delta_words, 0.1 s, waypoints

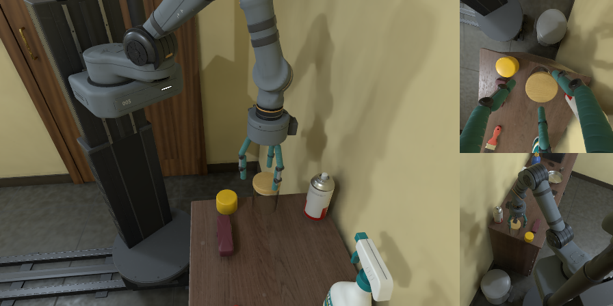R 87 537 570, -1 100 -1, 46 2 89, 93. Base. Camera 667, -1 62 78, 100 1 0

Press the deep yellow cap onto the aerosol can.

R left 33 down 4 away 1 tipaway 1 ccw 1 tipright 1 B500501500
